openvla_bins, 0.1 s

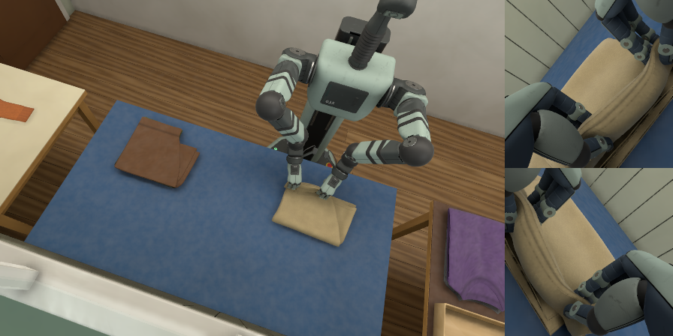R 179 76 1239, 1 57 82, -5 82 -57, 4, tips 15 23 104, 18 40 105, 4 39 106, -11 39 102. L 278 107 1233, -23 49 84, 51 -67 54, 2, tips 14 -23 104, 18 -37 104, 3 -36 104, -10 -38 102. Base. Camera 1175, 7 -42 -91

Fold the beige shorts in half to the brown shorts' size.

127 128 129 132 129 128 0 126 121 134 130 136 134 127 135 131 128 133 129 128 128 129 134 129 128 0 126 135 134 129 119 134 127 121 131 127 122 129 128 128 128
